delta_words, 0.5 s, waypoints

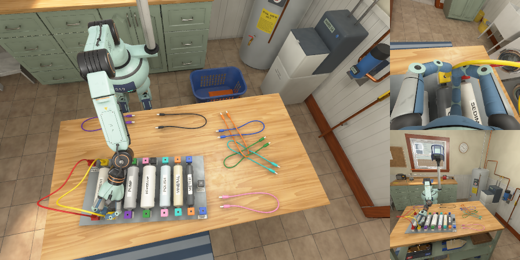R -326 820 15, -33 52 -79, -90 7 42, 2, tips 0 -15 136, 1 1 131, -7 8 131. Base. Camera 937, 4 90 44, 100 -4 0

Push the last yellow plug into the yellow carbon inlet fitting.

R left 1 down 9 near 1 tipaway 0 close 2t500515489i490494492m511490491 B500500500
